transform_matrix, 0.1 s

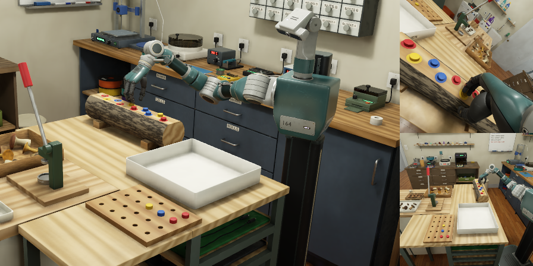R 157 -659 143, 0 -1 -100, 97 -23 0, 33, tips 15 23 124, 24 71 125, 6 71 125, -10 41 66, -22 39 60. Base. Camera 1965 556 800, -84 -42 -34, -47 88 6
matrix: 0.227 0.974 0.000 0.157 0.974 -0.227 -0.010 -0.659 -0.010 0.002 -1.000 0.143; gripper: 0.033; thumb: 0.015 0.023 0.124; index: 0.024 0.071 0.125; middle: 0.006 0.071 0.125; ring: -0.010 0.041 0.066; little: -0.022 0.039 0.060
base: 0.000 0.000 0.000

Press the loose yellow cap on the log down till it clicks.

matrix: 0.225 0.974 -0.014 0.152 0.974 -0.225 -0.003 -0.657 -0.006 -0.013 -1.000 0.121; gripper: 0.034; index: 0.024 0.072 0.125; middle: 0.006 0.072 0.126; ring: -0.010 0.041 0.065; little: -0.021 0.039 0.060
